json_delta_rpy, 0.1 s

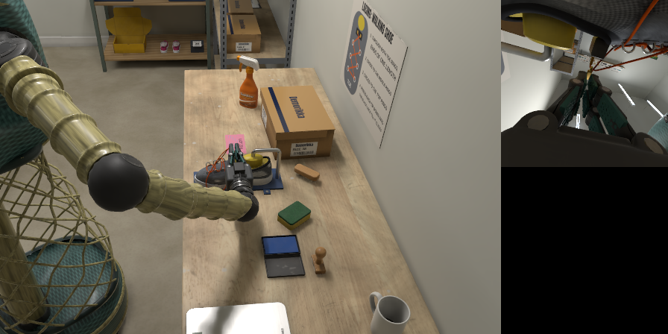R 560 -535 155, 53 84 11, -85 53 0, 6. Base. Camera -181 -1414 1032, 53 57 -63, 75 -66 4

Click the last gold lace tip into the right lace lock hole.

{"arm": {"position": {"x": 0.0, "y": 0.4, "z": 0.2}, "grip": 0.00}}
